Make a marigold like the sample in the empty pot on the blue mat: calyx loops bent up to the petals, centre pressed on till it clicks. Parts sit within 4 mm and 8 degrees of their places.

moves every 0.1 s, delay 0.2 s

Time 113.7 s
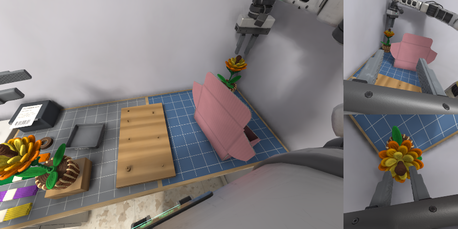C551 R572568385499600500400499510042e587518314 L421544303592502539539500408056e378561212 E478552

R481470486
R485478488e501489496
R491486493
R496494497
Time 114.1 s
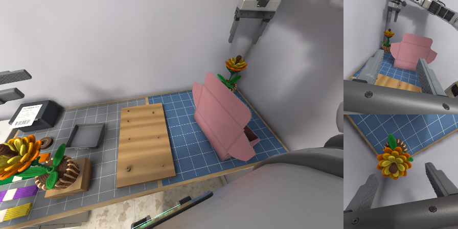C551 R564553379499600501400499510080e589512312 L421544303592502539539500408056e378561212 E478552

hold
R500500500
hold
R500500500
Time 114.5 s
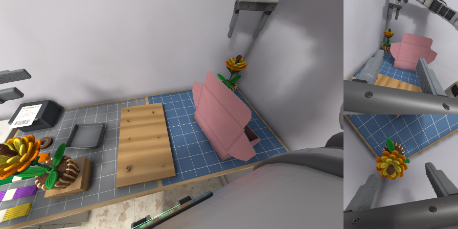C551 R562551378499600500401499510080e588511312 L421543303592502539539500408056e378561212 E478552

hold
hold
hold
hold
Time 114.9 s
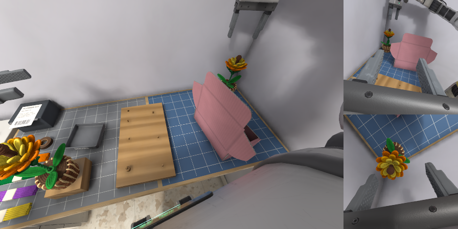C551 R562551378499600500401499510080e588511312 L421543303592502539539500408056e378561212 E478552

hold
hold
hold
hold
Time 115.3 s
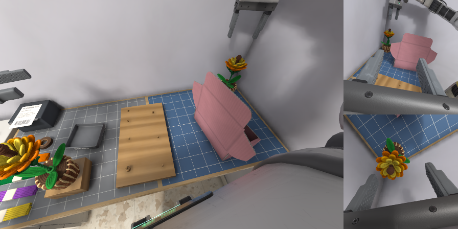C551 R562551378499600500401499510080e588511312 L421543303592502539539500408056e378561212 E478552

done
